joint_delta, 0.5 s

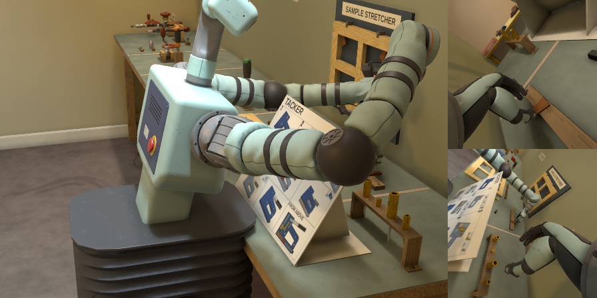R joints 71 99 -20 111 156 -97 13, 432 -281 322, 0 0 -100, 50 87 0, 52, tips 13 7 105, 17 72 105, 3 72 105. L joints 82 32 -44 55 129 -100 -38, 620 70 66, 0 -3 -100, 19 98 -3, 32, tips 12 -17 104, 18 -62 105, 3 -62 106. Torso joints 155. Base. Camera -223 -1216 693, 27 89 -37, 96 -29 0

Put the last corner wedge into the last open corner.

R500500500500500500500501t500500500i500500500 L470480501482465531463501t500500500i500500500m500500500 B500500500
